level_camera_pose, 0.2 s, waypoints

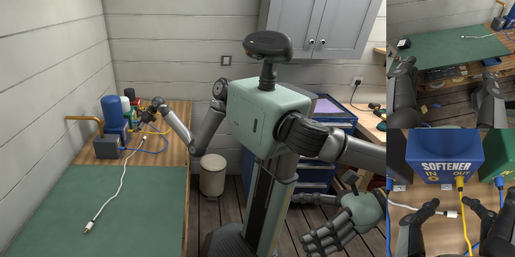R -344 739 1258, -61 78 10, 2 -12 99, 44, tips 0 -32 145, 23 103 129, 0 30 147, -23 102 129. L 253 441 342, -86 50 13, 23 14 96, 126, tips 0 76 145, 23 -74 147, 0 -74 147, -23 -74 147. Base. Camera 840, 0 51 86, 100 -1 0
R414685564439578510502488599044t500500500i500500500m500500500r500500500 L563610336414550513523514596126t500500500i500500500m500500500r500500500 B500500500

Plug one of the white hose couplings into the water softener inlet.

R415684551438578507496488599044t500499500i500499501m500499500r500499501
